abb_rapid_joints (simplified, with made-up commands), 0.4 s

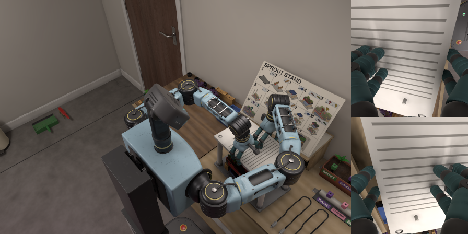R joints 91 23 -84 72 97 -101 -124, 519 -104 257, -17 3 -99, -98 10 17, 81, tips 19 -55 130, 19 42 131, -19 42 131, -19 -55 130. L joints 94 2 -88 97 79 -92 88, 407 -93 257, 26 -2 -96, -96 11 -26, 86, tips 19 58 129, 19 -44 132, -19 -44 132, -19 59 129. Torso joints 710. Base. Camera -233 -557 1254, 38 60 -70, 78 -61 -10
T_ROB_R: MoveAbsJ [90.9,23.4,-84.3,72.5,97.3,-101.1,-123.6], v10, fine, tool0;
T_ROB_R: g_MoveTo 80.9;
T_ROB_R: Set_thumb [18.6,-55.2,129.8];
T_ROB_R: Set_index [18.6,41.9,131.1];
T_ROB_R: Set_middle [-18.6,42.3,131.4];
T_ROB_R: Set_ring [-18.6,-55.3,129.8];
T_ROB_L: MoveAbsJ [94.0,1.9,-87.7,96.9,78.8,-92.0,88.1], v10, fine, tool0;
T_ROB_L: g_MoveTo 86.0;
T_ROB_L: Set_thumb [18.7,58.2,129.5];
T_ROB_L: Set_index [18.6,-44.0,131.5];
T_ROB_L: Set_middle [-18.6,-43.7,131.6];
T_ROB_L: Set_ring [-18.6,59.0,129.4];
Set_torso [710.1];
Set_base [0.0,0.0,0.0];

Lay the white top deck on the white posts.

T_ROB_R: MoveAbsJ [89.6,23.7,-84.7,73.1,96.8,-100.1,-123.5], v30, fine, tool0;
T_ROB_R: g_MoveTo 66.0;
T_ROB_R: Set_thumb [18.5,-44.6,131.3];
T_ROB_R: Set_index [18.6,42.3,131.1];
T_ROB_R: Set_middle [-18.6,42.6,131.4];
T_ROB_R: Set_ring [-18.6,-44.6,131.1];
T_ROB_L: MoveAbsJ [92.9,2.1,-88.9,96.9,77.1,-90.8,88.5], v30, fine, tool0;
T_ROB_L: g_MoveTo 71.2;
T_ROB_L: Set_thumb [18.8,48.3,131.3];
T_ROB_L: Set_index [18.6,-44.4,131.5];
T_ROB_L: Set_middle [-18.6,-44.0,131.5];
T_ROB_L: Set_ring [-18.6,46.8,131.7];
